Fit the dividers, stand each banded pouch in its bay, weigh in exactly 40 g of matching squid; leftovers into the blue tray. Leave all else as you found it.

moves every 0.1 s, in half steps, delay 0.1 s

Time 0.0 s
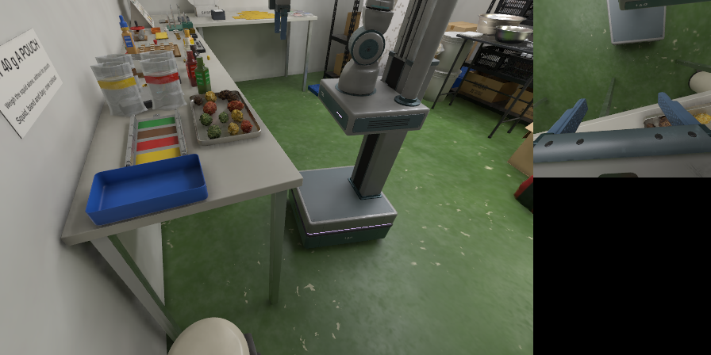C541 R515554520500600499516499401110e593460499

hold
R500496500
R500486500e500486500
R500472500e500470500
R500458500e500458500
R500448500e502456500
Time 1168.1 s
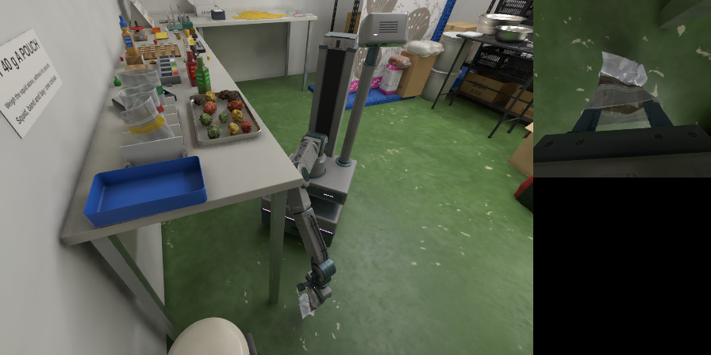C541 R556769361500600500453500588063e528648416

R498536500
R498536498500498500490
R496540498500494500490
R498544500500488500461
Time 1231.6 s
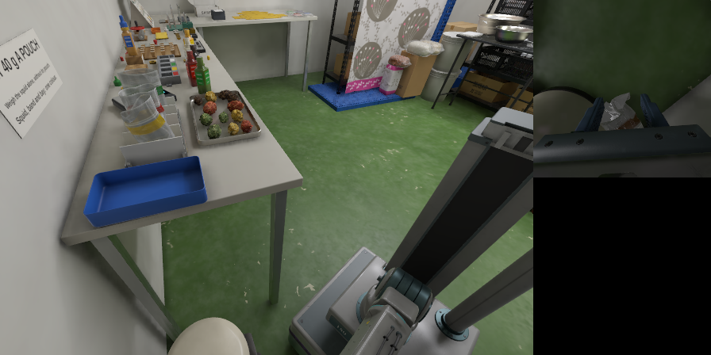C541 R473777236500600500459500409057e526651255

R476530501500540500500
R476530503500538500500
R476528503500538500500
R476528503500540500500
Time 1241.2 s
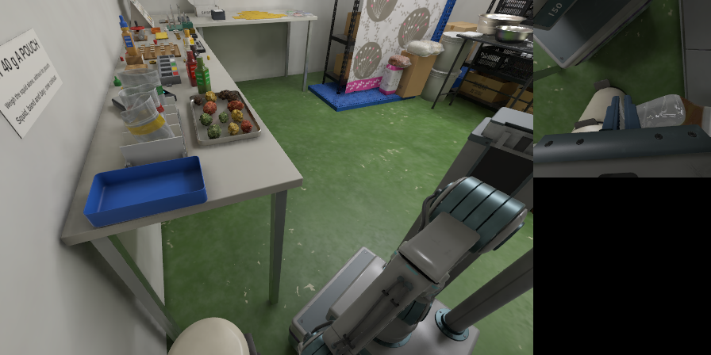C541 R530693276499600500516500401007e584574310

R500500500500500500503
hold
hold
hold
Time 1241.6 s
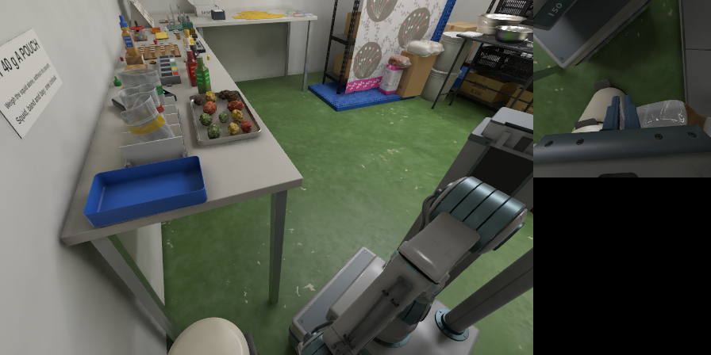C541 R530693276499600500516500401006e584574310

R500500500500500500497
hold
hold
R500500500500500500504
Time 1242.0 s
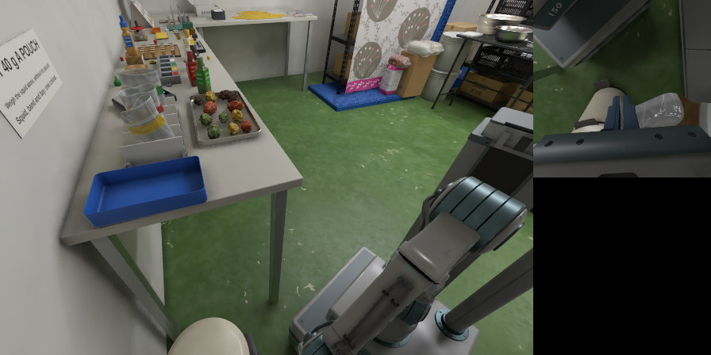C541 R530693276499600500516500401004e584574310

hold
hold
R500500500500500500497
hold
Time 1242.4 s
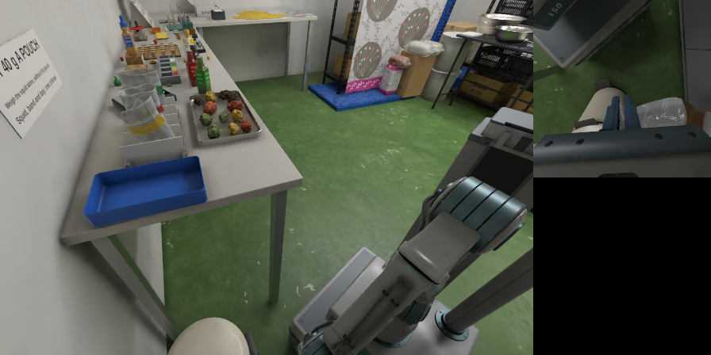C541 R530693276499600500516500401006e584574310

hold
R500500500500500500503
hold
hold
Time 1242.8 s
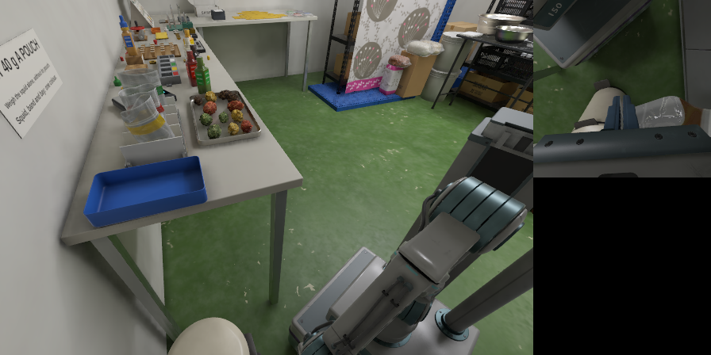C541 R530693276499600500516500401006e584574310

hold
R500500500500500500497
hold
hold
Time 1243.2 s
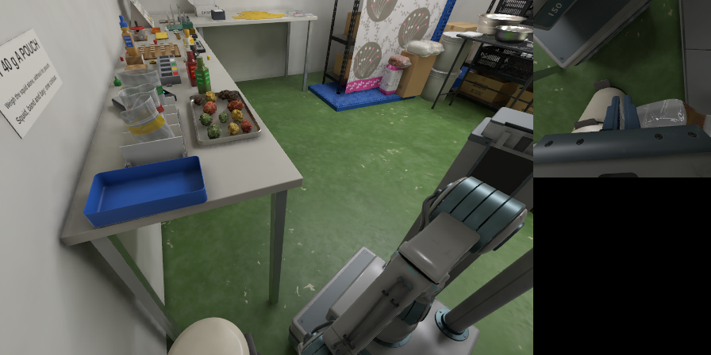C541 R530693276499600500516500401004e584574310

R500498500500500500504
hold
R500500500
R500500500500500500497
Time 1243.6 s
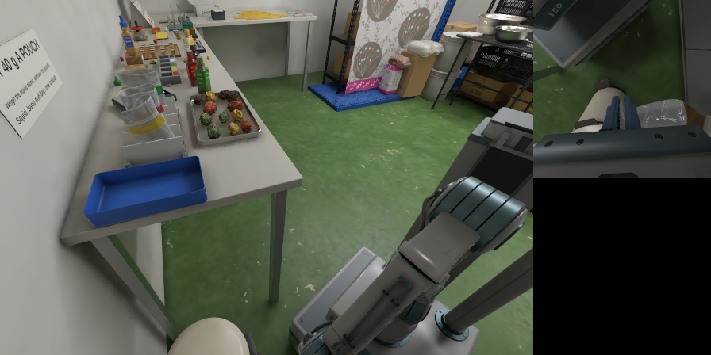C541 R530692276499600500516500401006e584574310

hold
R500500500500500500503
hold
hold
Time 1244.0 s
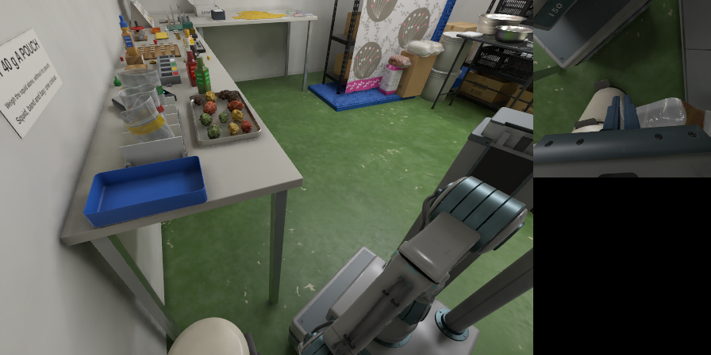C541 R530692276499600500516500401006e584574310

hold
R500500500500500500497
hold
hold
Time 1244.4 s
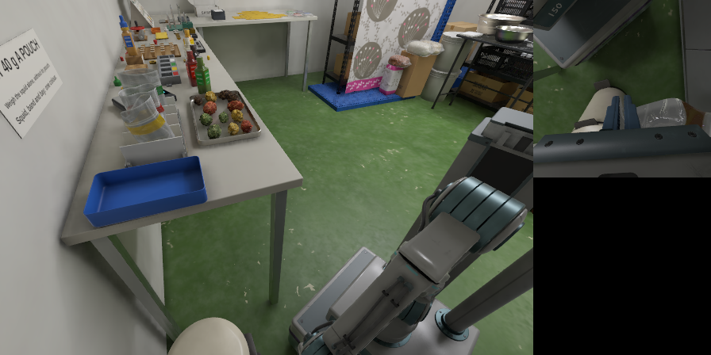C541 R530693276499600500516500401005e584574310

R500500500500500500503
hold
hold
hold
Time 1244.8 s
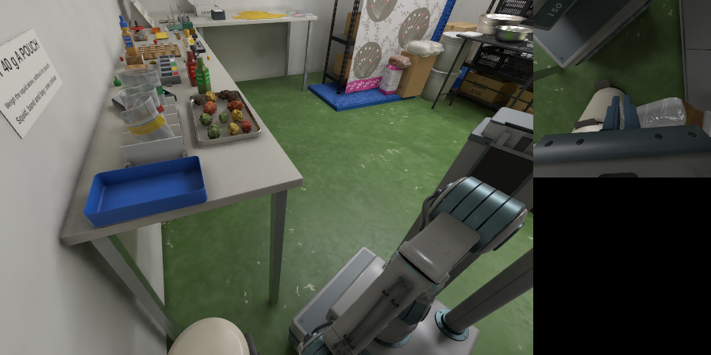C541 R530693276499600500516501401006e584574310

hold
hold
hold
hold
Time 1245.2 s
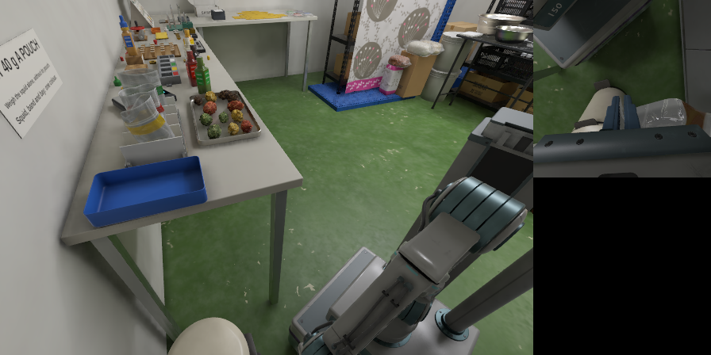C541 R530693276499600500516501401006e584574310

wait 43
R500500500500500500508
hold
hold
hold
hold
hold
hold
hold
B497500505
B490500515
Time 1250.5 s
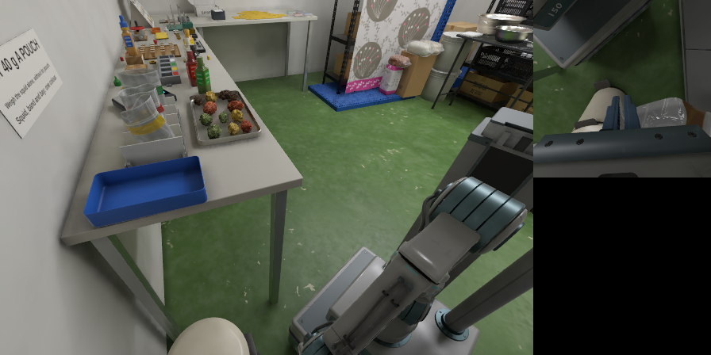C541 R530693276499600500516501401006e584574310

B482500529
B473499543
B466498554
R502498500 B459498564
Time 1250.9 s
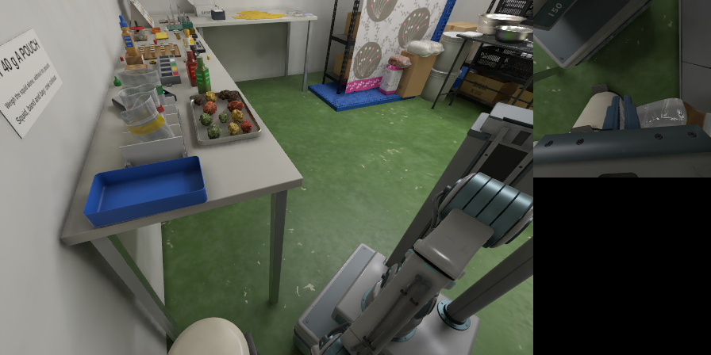C541 R540693275500600500525501403006e590574313

B454497570
B450496577
R500500498 B448496582
B447496581
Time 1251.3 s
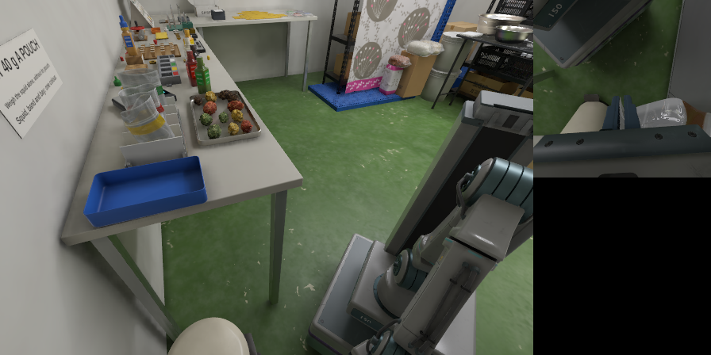C541 R566692277499600500544501410006e606574324

B448496580
B450496578
B453496573
B457497564
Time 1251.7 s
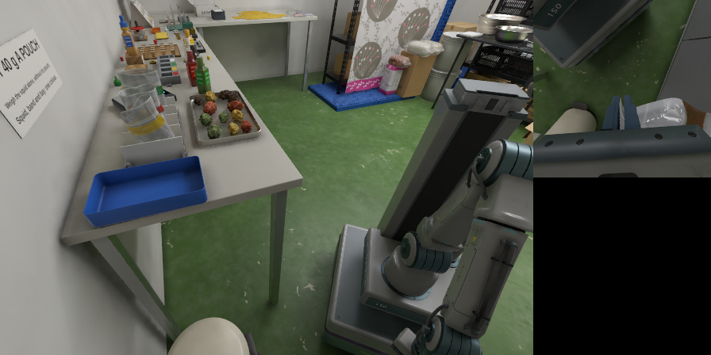C541 R593692284499600500563501423006e621574339

R499500502 B463497555
B470498544
B478499533
B486499519
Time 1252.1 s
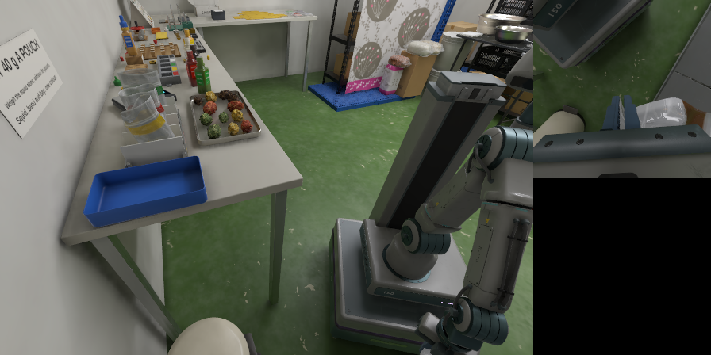C541 R610692294499600500575501433006e630574353

B494499509
R497500500 B495499510
B489499521
R500500500 B480498538
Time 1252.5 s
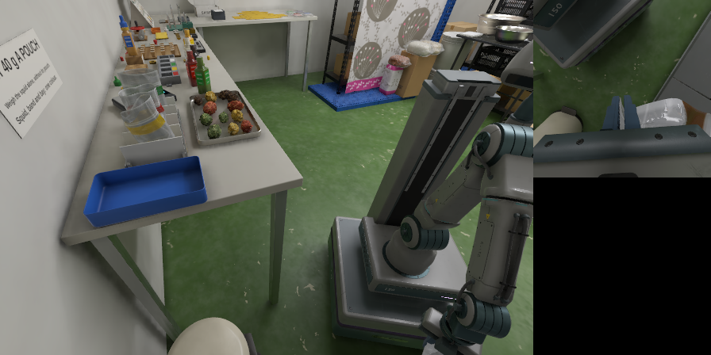C541 R613693296499600500577501436006e632574357

B472498550
R503500500 B466497557
B460497564
B457497572
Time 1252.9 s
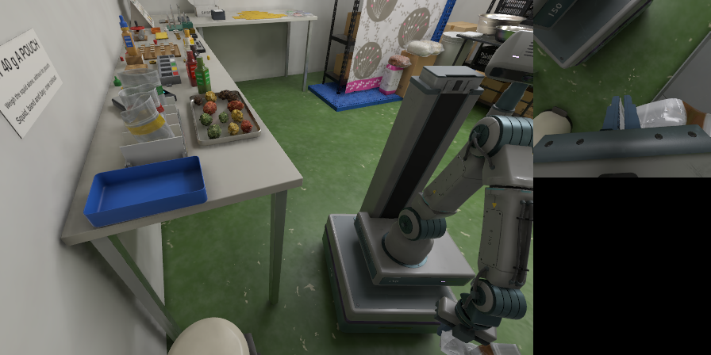C541 R628693305499600500586501448006e636574367

B455496575
B454496578
B455496576
B458497571
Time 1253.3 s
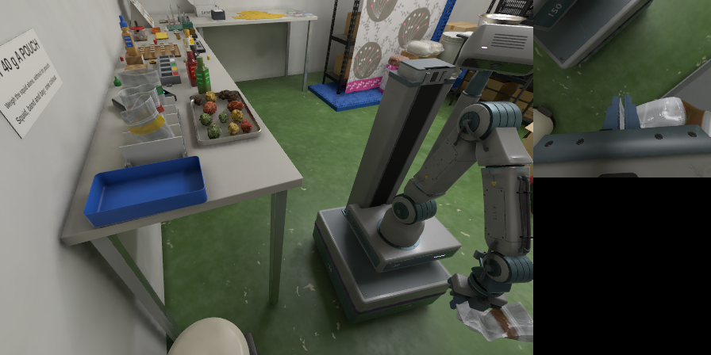C541 R646693324499600500595501468006e641574386

B463497564
B468498554
B475498542
B482499527
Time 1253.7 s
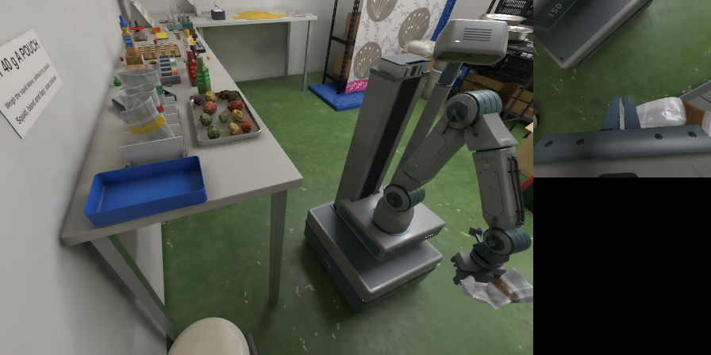C541 R658693342499600499599501486006e642574402

B491499514
R498500499 B495499505
B492499503
B483499506
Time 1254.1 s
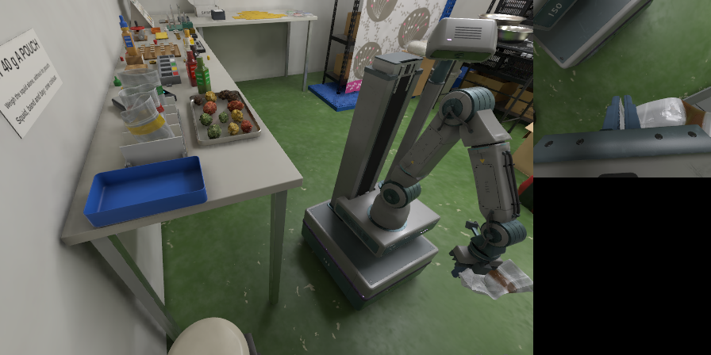C541 R659693346499600500599501490006e641574408

B472499508
B462499507
B453499506
B445500508
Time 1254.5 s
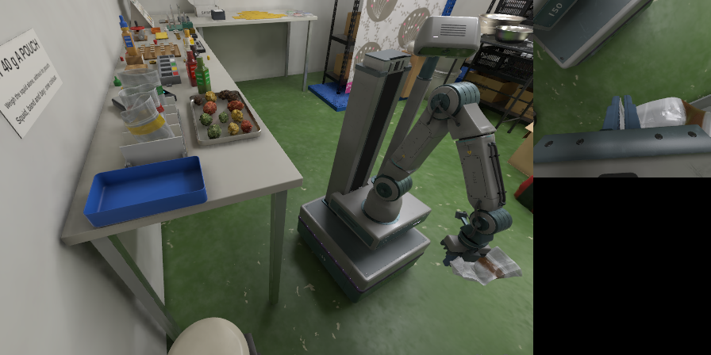C541 R657693358499600500600501494006e637574417

B439500510
B434500512
B430500515
B427500516
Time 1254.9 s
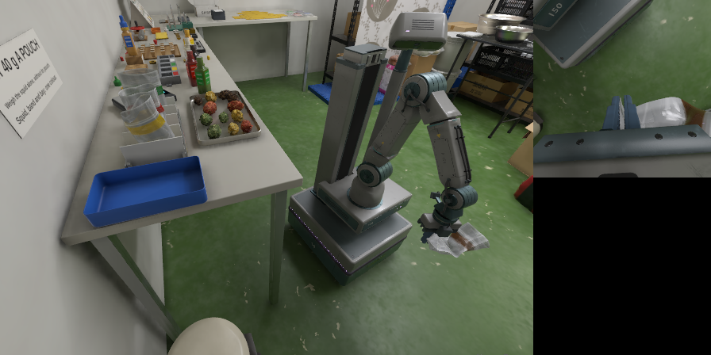C541 R648693382499600500600501498006e626574439

B426500518
B427500520
B429500520
B431500519
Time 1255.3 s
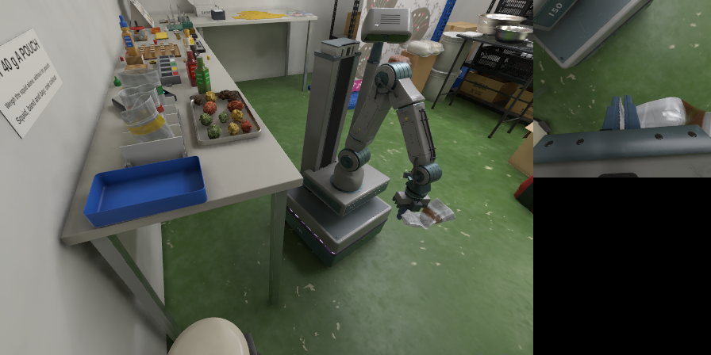C541 R636693409499600499600501503006e611574465

B436500519
B442500518
B449500517
B456500513
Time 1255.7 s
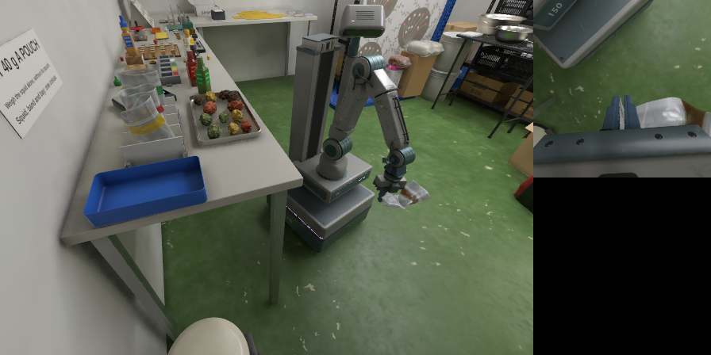C541 R625693432500600499600500508006e597574487

B465500511
B475500508
B485500505
hold
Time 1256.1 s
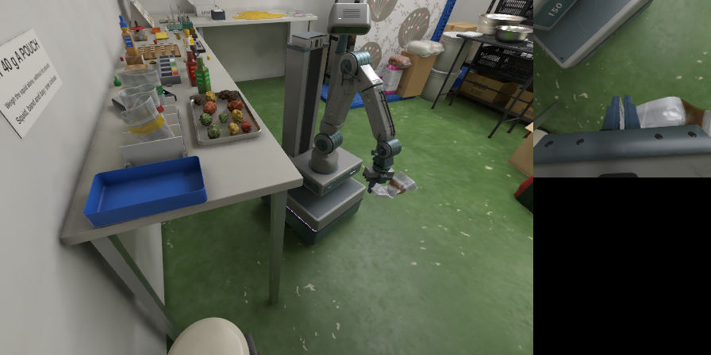C541 R619692444500600499599500511006e589574500

hold
hold
hold
hold
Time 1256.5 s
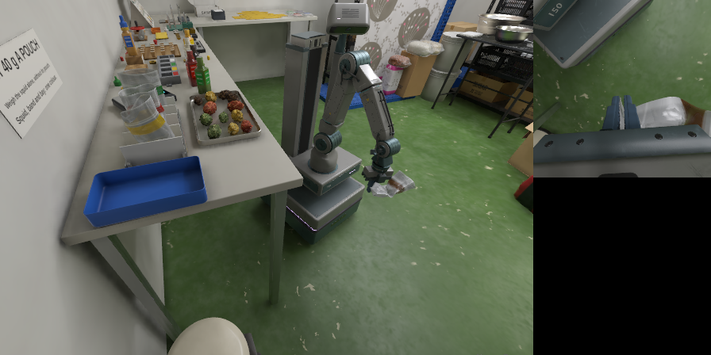C541 R619693444500600499599501511006e588574501

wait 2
E510502
E535506
E569512
E603518
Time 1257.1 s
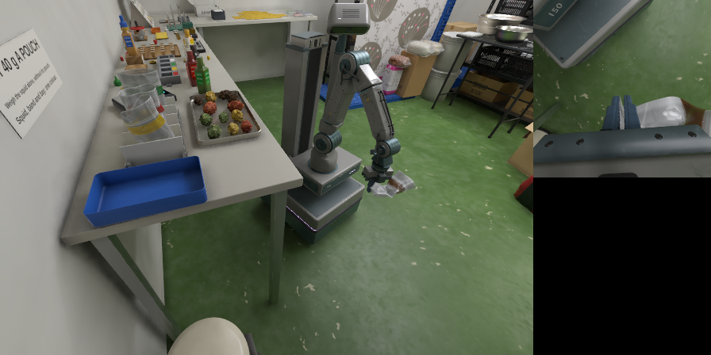C541 R619693444500600499599501511006e588574501

E625521
E630522
E616519
E586514
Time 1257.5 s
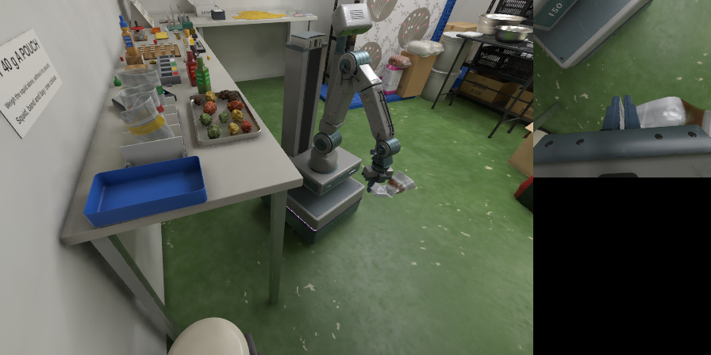C541 R619693444500600499599501511006e588574501

hold
hold
hold
hold
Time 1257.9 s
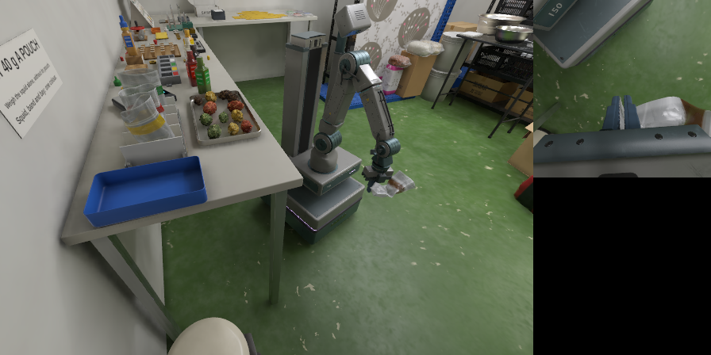C541 R619693444500600499599501511006e588574501

hold
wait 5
R500526486500496500500
R499552472500492500500
R499570463500490500500
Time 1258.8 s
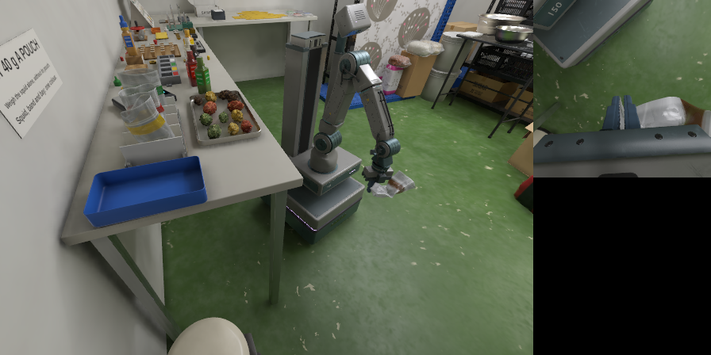C541 R619694444500600499599500512006e589574499

R498570462500490500500
R498572462500490500500
R498572462500488500500
R499572460499488499500
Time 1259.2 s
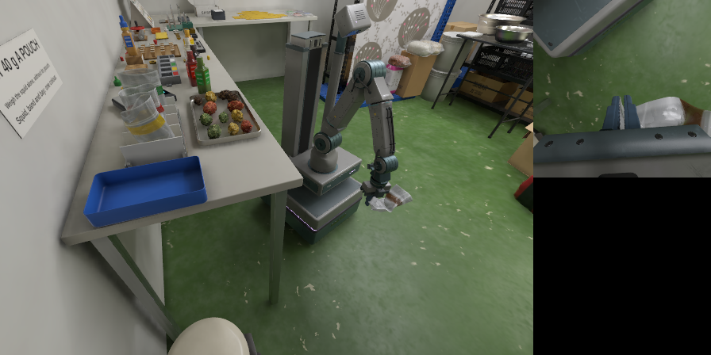C541 R619708436499600500598501519006e601579485

R499572460500490497500
R499572460500490497500
R498572462500490500500
R498572462500488500500
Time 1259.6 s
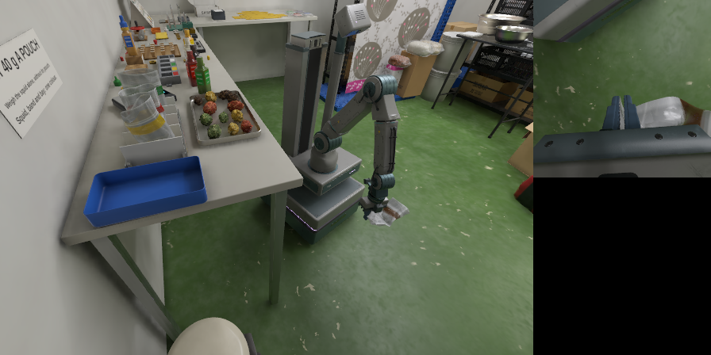C541 R618723428500600500597500526006e607588469

R498572465500488500500
R496572466499490499500
R495572470499490499500
R495566476500492500500
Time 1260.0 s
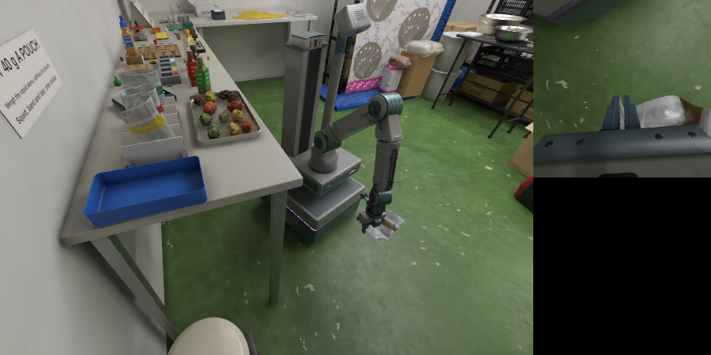C541 R618738421500600500594500534006e609599454

R495560482500492500500
R497556486500492500500
R493556487499494499500
R493556490500494500500
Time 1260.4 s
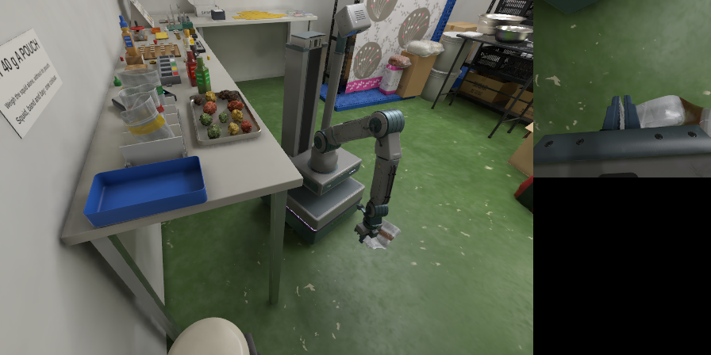C541 R617751417500600500592500539006e610609444

R493556490500494500500
R493556490500492500500
R493556490499494499500
R493556490499494499500
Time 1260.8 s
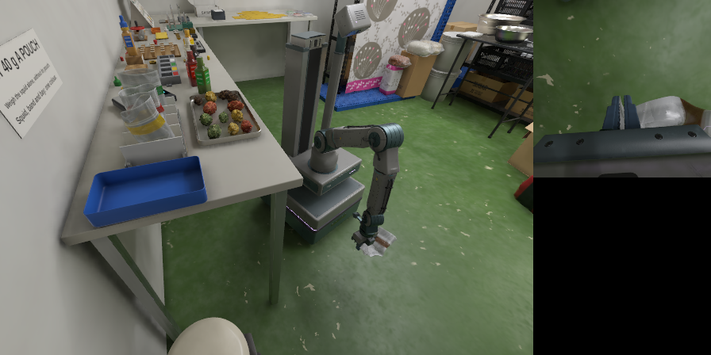C541 R615762415500600501590500544006e610619436

R493558490500494500500
R493558490500492500500
R491558492500492500500
R493556493500494500500
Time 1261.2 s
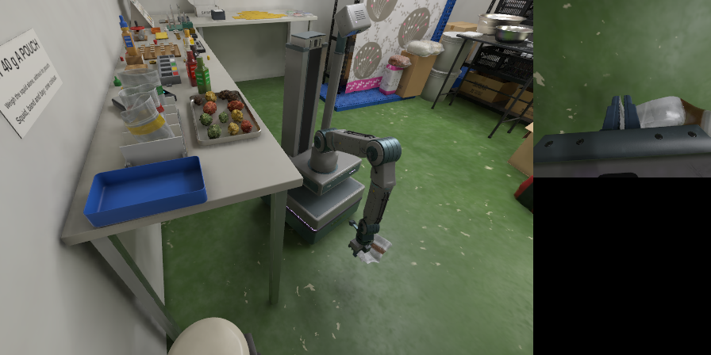C541 R614773413500600500588500547006e609630430

R494556492499494501500
R493556490497494500500
R491558492500492500500
R491558492500492500500
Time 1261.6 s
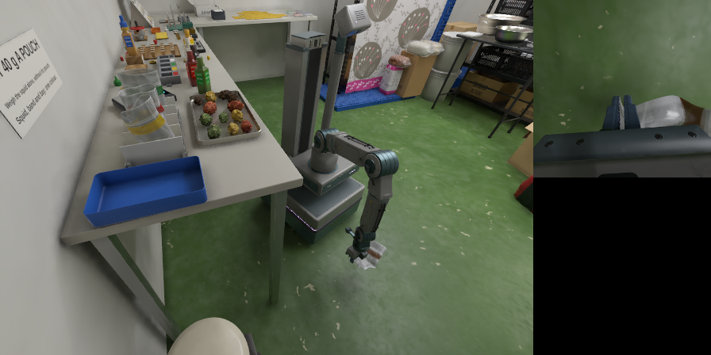C541 R612786411500600500586500552006e608641425

R493556490500494500500
R493556490499494499500
R493556490500494500500
R493556493500494500500
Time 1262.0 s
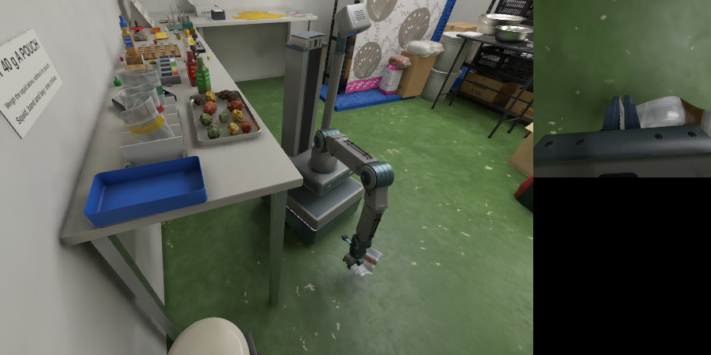C541 R611798409500600500583500556006e607652422

R493550493500494500500
R496532496
hold
hold
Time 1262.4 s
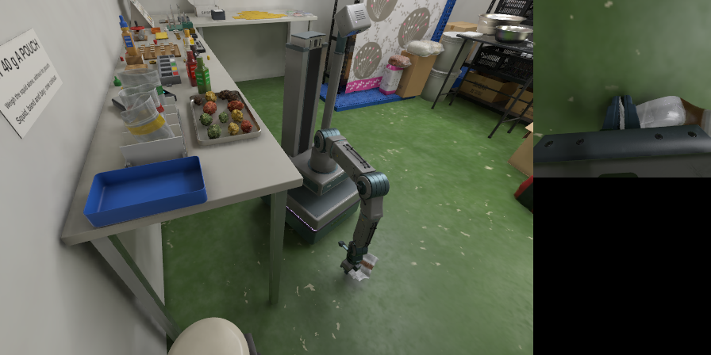C541 R610807408500600501581500559006e606662421

hold
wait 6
R500500500500500500530
hold
hold
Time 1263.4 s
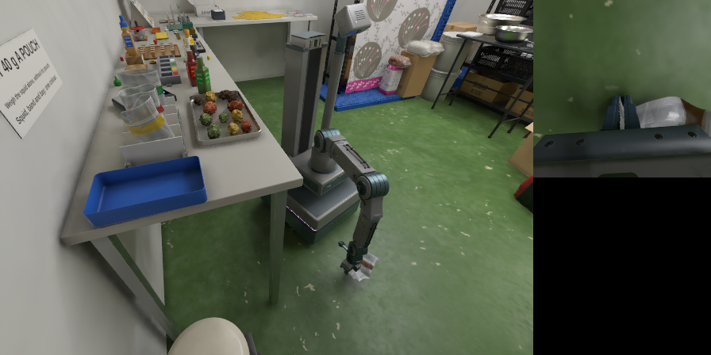C541 R610807408500600500581500559012e606662421

hold
R500490500
R499458501
R496424502
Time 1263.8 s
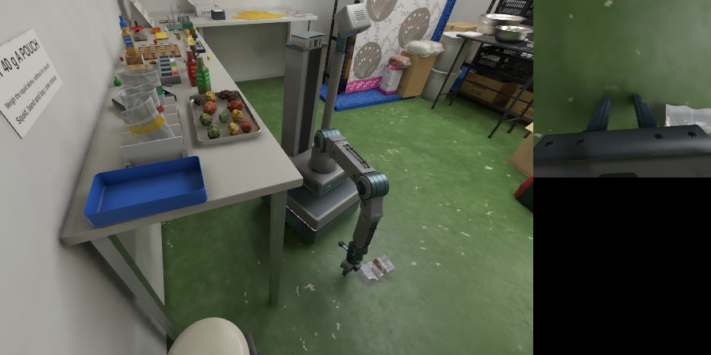C541 R610807408500600500581500559036e606661421

R494402503
R496394504
R497388506
R496390504
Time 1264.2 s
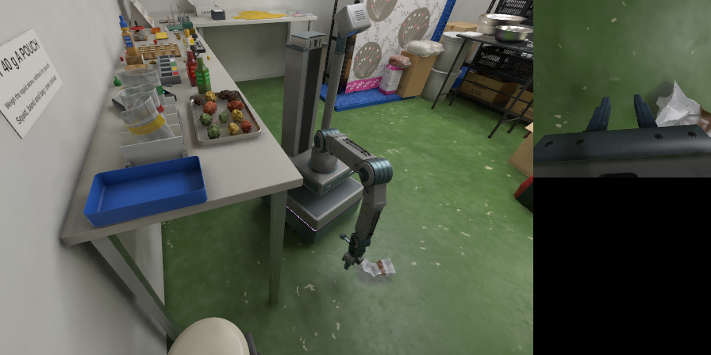C541 R609789408500600500581500559036e604644423

R496404504
R496426504
R499460504
hold
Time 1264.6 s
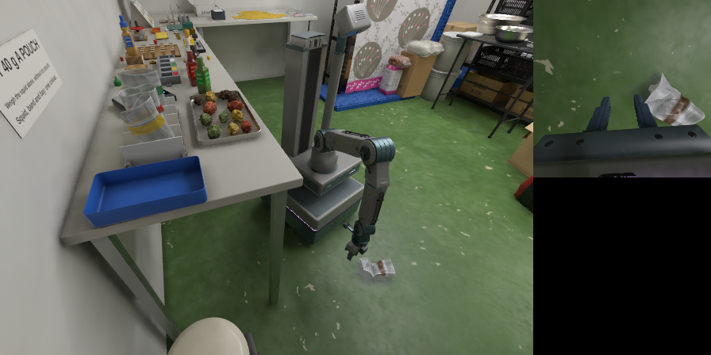C541 R608769409500600500581500559036e602626430

hold
hold
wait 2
B500500504
B500500513
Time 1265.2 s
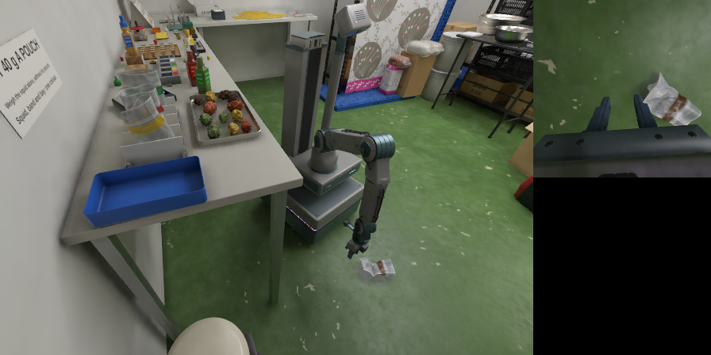C541 R608768410500600500581500559036e602624431

B500500528
B500500542
B500500554
R503500500 B500500563
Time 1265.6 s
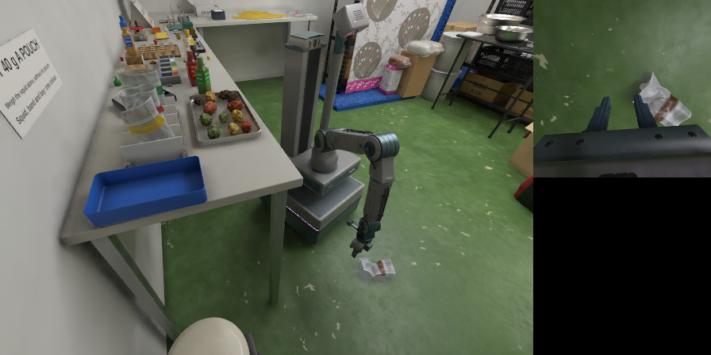C541 R615768412500600500577500564036e608624433

B500500571
B500500578
B500500582
B500500584
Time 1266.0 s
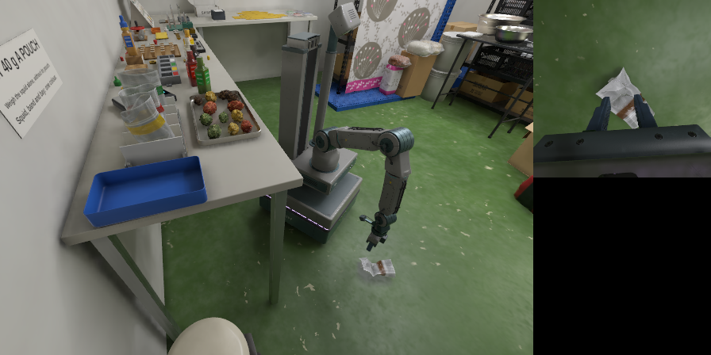C541 R636768423500600500563500578036e625624442

B500500582
B500500579
B500500574
B500500567
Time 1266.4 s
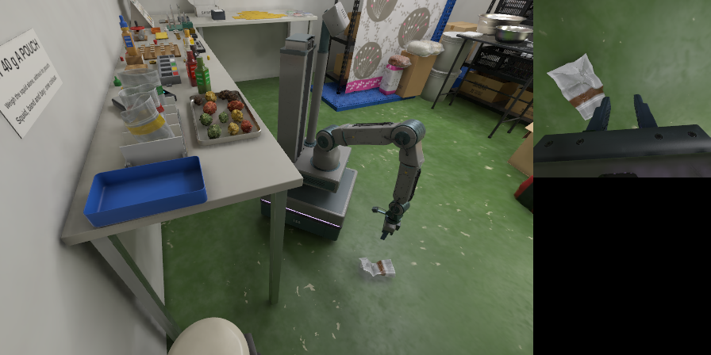C541 R658768440500600500544500590036e643624456

B500500557
B500500546
B500500533
R498500498 B500500520
